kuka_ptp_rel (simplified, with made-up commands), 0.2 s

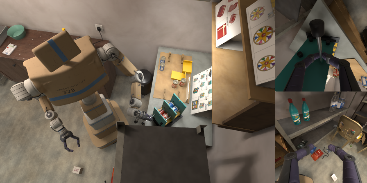R joints -35 0 2 112 -9 -19 85, 334 -251 990, 85 11 -52, 17 -98 6, 40, tips 0 -29 146, 0 28 147. L joints 23 28 -47 84 -14 -91 63, 413 376 960, 24 55 -80, -94 -7 -34, 2, tips 0 9 145, 0 -9 146. Torso joints 740. Base. Camera 721 95 2306, -38 21 -90, 50 87 -1

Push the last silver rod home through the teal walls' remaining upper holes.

R: GRIP(39.8)
L: PTP_REL {A1 -0.31, A2 0.53, A3 0.42, A4 0.06, A5 -0.05, A6 0.53, A7 -0.24}
L: GRIP(0.0)
